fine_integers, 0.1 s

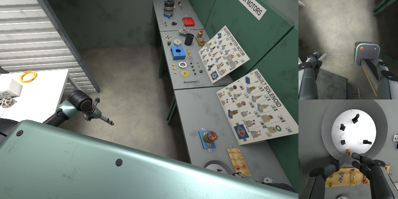R 175 -445 868, 5 7 -100, 93 37 8, 17, tips 0 -18 146, 12 16 146, -12 16 147. L 292 358 980, 0 0 -100, 0 -100 0, 126, tips 0 75 145, 12 -74 147, -12 -74 147. Base. Camera 116 16 1660, 49 12 -86, 25 -97 0
17538,-44476,86823,17603,25949,1438,1685,0,-1780,14553,1151,1607,14648,-1152,1623,14677,29248,35840,97984,-31395,-32,-30,12610,0,7514,14545,1151,-7408,14653,-1152,-7408,14653,0,0,0

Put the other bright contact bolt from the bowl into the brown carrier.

17795,-44135,85760,17603,25944,1441,1712,0,-1709,14599,1152,1680,14634,-1151,1576,14685,29240,35846,97983,-31402,-31,-22,12610,0,7515,14544,1152,-7410,14652,-1151,-7410,14652,-9,-4,1
